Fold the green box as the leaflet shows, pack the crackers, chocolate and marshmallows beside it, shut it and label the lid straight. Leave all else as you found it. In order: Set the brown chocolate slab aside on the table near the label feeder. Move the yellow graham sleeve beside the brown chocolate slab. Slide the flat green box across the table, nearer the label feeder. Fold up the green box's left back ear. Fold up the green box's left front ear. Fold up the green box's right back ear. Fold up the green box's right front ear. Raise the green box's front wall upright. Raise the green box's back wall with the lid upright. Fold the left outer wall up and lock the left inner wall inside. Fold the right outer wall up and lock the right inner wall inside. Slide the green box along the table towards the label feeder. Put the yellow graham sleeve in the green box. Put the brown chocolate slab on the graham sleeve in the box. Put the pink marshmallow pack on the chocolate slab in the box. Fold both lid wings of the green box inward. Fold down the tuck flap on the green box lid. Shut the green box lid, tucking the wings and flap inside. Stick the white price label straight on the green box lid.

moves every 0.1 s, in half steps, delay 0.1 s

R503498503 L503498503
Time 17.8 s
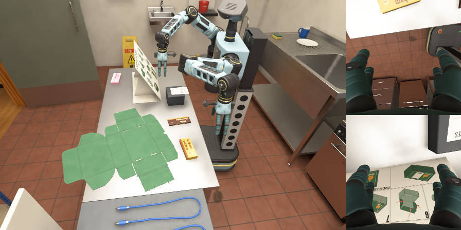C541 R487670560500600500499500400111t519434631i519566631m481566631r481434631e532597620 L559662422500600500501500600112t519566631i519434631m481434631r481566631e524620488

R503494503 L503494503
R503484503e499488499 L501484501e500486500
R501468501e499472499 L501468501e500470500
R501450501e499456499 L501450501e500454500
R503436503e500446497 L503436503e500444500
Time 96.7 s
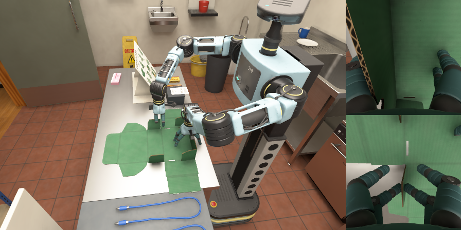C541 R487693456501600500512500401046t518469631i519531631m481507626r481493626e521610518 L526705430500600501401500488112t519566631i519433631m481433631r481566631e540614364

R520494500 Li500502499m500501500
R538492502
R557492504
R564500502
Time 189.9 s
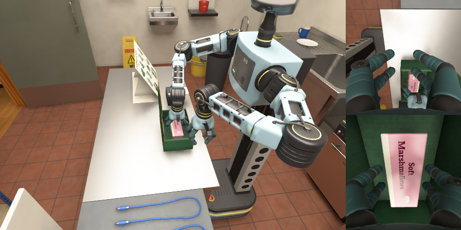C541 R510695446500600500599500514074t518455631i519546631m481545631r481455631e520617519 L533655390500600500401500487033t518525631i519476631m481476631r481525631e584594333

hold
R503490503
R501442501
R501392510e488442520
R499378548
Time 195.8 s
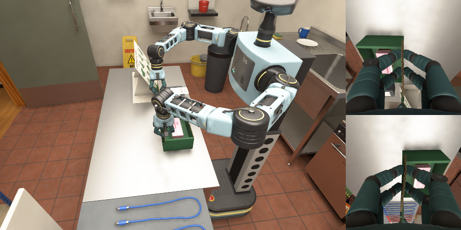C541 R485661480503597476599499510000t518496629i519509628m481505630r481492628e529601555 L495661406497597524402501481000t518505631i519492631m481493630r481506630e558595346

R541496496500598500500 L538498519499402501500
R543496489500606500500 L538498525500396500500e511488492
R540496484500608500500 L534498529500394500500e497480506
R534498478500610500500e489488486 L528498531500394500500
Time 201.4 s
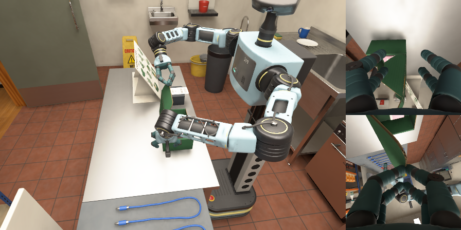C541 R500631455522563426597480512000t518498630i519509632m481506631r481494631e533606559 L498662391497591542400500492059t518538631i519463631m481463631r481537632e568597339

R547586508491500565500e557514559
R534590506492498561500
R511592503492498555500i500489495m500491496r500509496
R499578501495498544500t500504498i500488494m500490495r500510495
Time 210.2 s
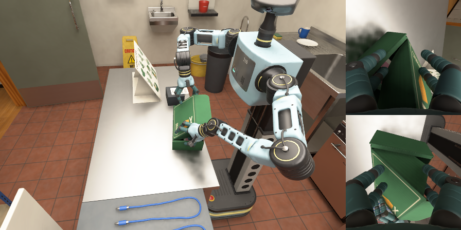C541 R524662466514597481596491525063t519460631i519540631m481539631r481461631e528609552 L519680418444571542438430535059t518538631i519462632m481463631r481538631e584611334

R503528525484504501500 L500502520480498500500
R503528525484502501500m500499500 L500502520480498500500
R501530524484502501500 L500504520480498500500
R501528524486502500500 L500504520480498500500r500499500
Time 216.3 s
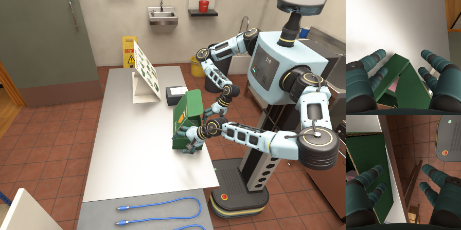C541 R560696459466594494594534498063t519460631i519540631m481540631r481461631e554634534 L515673400444577530437436544059t518538631i519462632m481462631r481537631e602603337

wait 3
R494502503t500497500i500503500m500503500r500496500 L516498502509494486500
R487504504500498500500 L527500502517486472500
R477504505500496500500r500497500 L535500502525480462500
R470502507500492500500 L540502503527478456500
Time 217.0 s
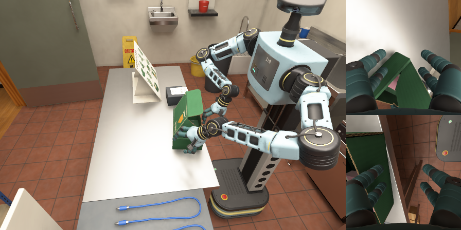C541 R559696459466594494594534499068t519458631i519542631m481542631r481458631e553633534 L518673399449580532430440538059t518538631i519462632m481462631r481537631e603603337

R463500511500490500500 L541502505529478455500
R457498511499490501500 L541504505527480454500
R456498512499490501500 L540506506529480455500
R457498511499490501500 L540508506529478455500
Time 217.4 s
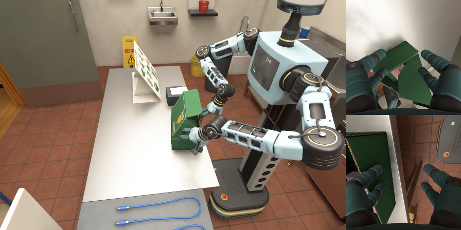C541 R553696460466594492594534503068t519458631i519542631m481542631r481458631e553630538 L524673400465585540413455520059t518538631i519462632m481462631r481537631e603603337

R465500509500490500500 L541510508529478455500
R476496507500490500500 L541512508527478454500
R493484504 L539512509529478455500
R507466501501496501500 L539514512527480456500e496506501
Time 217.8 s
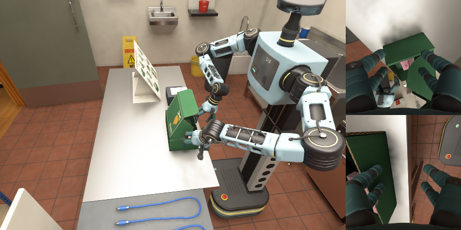C541 R547696461467594490594534509068t519458631i519542631m481542631r481458631e553628541 L531675401481584550403476502059t518538631i519462632m481462631r481537631e604604337

R510448493503500506500r500498500 L541516516525482462500e494506503
R503436483506502509500r500499500 L544522527519486468500
R489424469508504511500 L545532551512490480500
R478422460510504513500 L543540570
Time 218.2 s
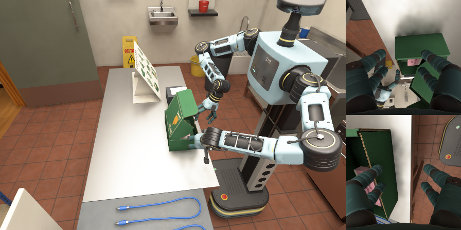C541 R548688460464593491593536510069t519457631i519542631m481542631r481457631e550625537 L538678404492580560400497491059t518538631i519462632m481462631r481537631e603605337

R479438467 L532530561
hold
L508504517
L504500507
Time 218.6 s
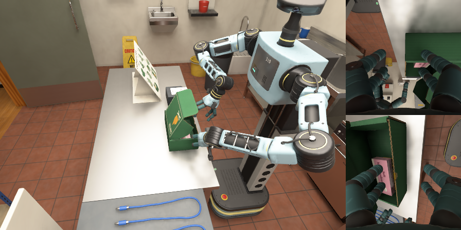C541 R544679455460592495591540510069t519457631i519542631m481542631r481457631e548622531 L542683413493579561401500489059t518538631i519462632m481462631r481537631e601607338

hold
hold
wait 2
R501500504
hold
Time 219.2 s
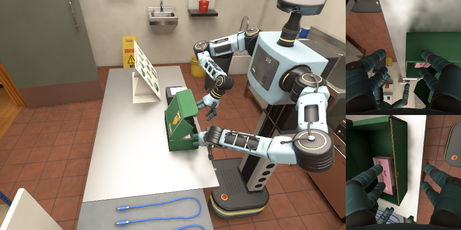C541 R544679455460591495591541510069t519457631i519542631m481542631r481457631e548622531 L542683413493579561401500489059t518538631i519462632m481462631r481537631e601607338

hold
R500500503
hold
hold
hold
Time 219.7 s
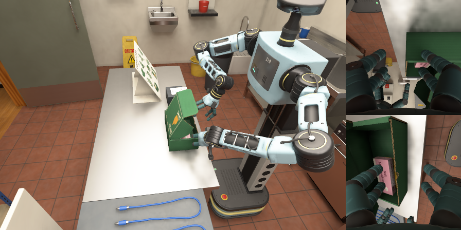C541 R544679455460591495591541510069t519457631i519542631m481542631r481457631e548622531 L542683413493579561401500489059t518538631i519462632m481462631r481537631e601607338

R479492493500500506500 L510506510500498500500
R455484482500498511500 L515514516500496500500
R435482471500496514500 L514520517
R430484465498496516500 L510520513500496500500
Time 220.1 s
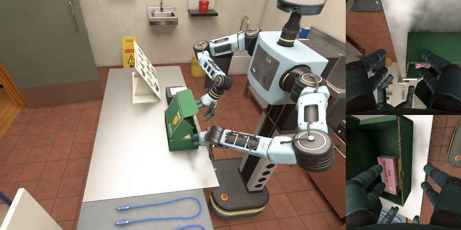C541 R538677453456590495589544510069t519457631i519542631m481542631r481457631e547621530 L544685414493579561401500488059t518538631i519462632m481462631r481537631e601607338

R430490460498496513500 L504518507
R430496457 L504516504
R434510455497498503500
R438526460499500496500 L503510503
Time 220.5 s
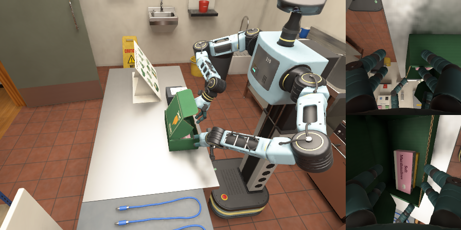C541 R527677445452587494587549512069t519457631i519542631m481542631r481457631e546619524 L544687415491578561401499487059t518538631i519462632m481462631r481537630e601608338

R451546470500500486500
R463558483502500476500 Lr500500501
R480548494502500479500
R492530500500500486500 Lr500501502
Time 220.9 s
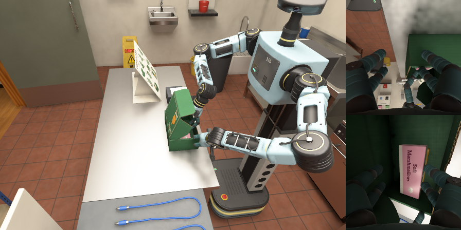C541 R520685441461592496591540512069t519457631i519542631m481542631r481457631e547622519 L544687415490578562401498487059t518538631i519462632m481462631r481537630e601608338

hold
Lr500502502
hold
hold
R499510501500500492500
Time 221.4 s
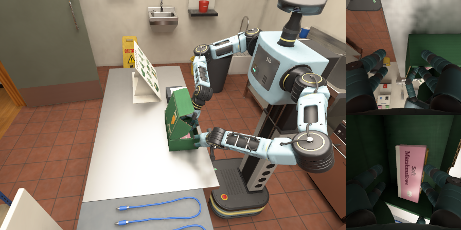C541 R520686441463593495592537512069t519457631i519542631m481542631r481457631e547623519 L544687415490578562401498487059t518538631i519462632m481462631r481537631e601608338

R497522503503500483500
R496530501502500476500
R496534501503500475500
R496536501502500473500 Lr500503502
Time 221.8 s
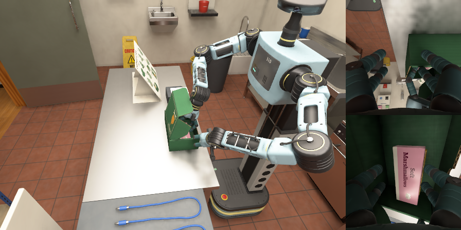C541 R520690441471596496595529512069t519457631i519542631m481542631r481457631e547624517 L544687415490578562401498487059t518538631i519462632m481462631r481537631e601608338

R497538503503500472500
R499542501503500472500 Lr500503501
R499546501503500475500
R499550501503500480500
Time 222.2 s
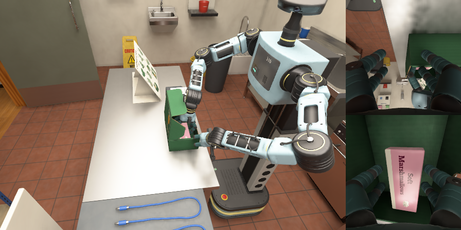C541 R520696441487599499598513513069t519457631i519542631m481542631r481457631e549627513 L544687415490578562401498487059t518538631i519462632m481462631r481537632e601608338

R499548501502500487500
R499532501
R500518503500500497500
hold
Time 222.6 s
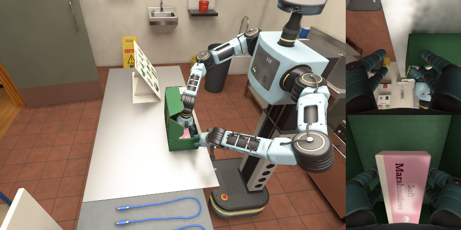C541 R519703441494600500599506513069t519457631i519542631m481542631r481457631e550629510 L544687415490578562401498487059t518538631i519462632m481462631r481537631e601608338

hold
hold
Rt500506500i500495500m500496500r500506500 Lr500504500
hold
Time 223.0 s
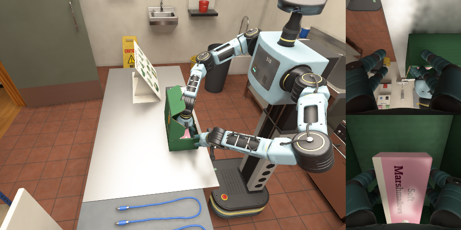C541 R520703441495600500599505513068t519458631i519542631m481542631r481457631e550629510 L544687415490578562401498487059t518538631i519462632m481462631r481537631e601608338

Rt500505500i500495500m500496500
Rt500505500i500499500m500495500r500505500
Rt500505500m500495500r500505500
Rt500505500m500500499r500505500
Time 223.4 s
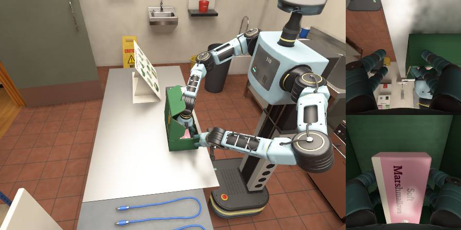C541 R520703441495600500599505513058t519465631i519539631m481538631r481464631e550629510 L544687415490578562401498487059t518538631i519462632m481462631r481538631e601608338

Rt500501500r500505500
Rt500499500m500501500r500505500
Rt500502500i500496500m500496500r500502500
Rt500506500i500491500m500490500r500508499
Rt500509499i500485499m500485499r500513498
Rt500509498i500485498m500485498r500514497 Lr500504502
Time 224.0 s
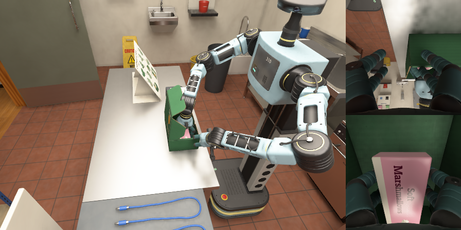C541 R520703441495600500599505513052t519469631i519537631m481537631r481468631e550629510 L544687415490578562401498487059t518538631i519462632m481462631r481537631e601608338

hold
Rm500487498
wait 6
R498498513
R497498525 Lr500505501
R495498535 Lr500505500
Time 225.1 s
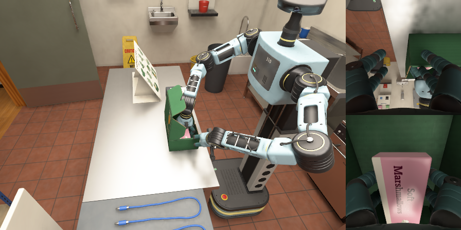C541 R520703443495600500599505513052t519469631i519537631m481537631r481468631e550629512 L544687415490578562401498487059t518538631i519462632m481462631r481537632e601608338

R495498541
R495500541
R495500538e495492535
R495500530
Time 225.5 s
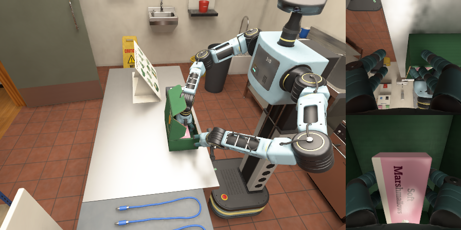C541 R519703449495600500599505513052t519469631i519537631m481537631r481468631e549629518 L544687415490578562401498487059t518538631i519462632m481462631r481538631e601608338

hold
hold
hold
hold
Rt500504499i500493499m500493499r500507499
